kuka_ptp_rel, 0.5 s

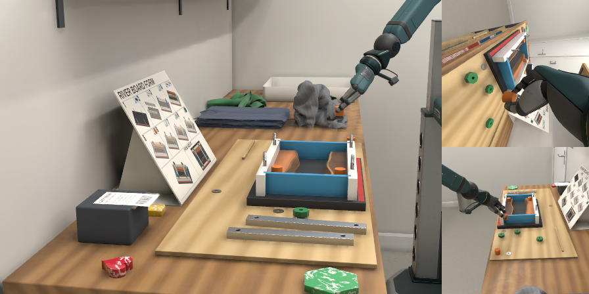R joints 46 18 113 -3 -54, 459 -441 152, -7 -63 -77, 100 -10 -1, 10, tips 15 28 124, 15 64 125, 6 44 63. Torso joints 595. Base. Camera 2295 -466 462, -96 -17 -23, -17 98 -1

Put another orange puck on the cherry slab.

PTP_REL {A1 -1.69, A2 16.42, A3 -26.52, A4 9.82, A5 0.21}
GRIP(0.0)
SET_thumb({thumb_x -0.7, thumb_y 0.4, thumb_z -1.0})
SET_middle({middle_x 0.1, middle_y 1.0, middle_z -0.3})
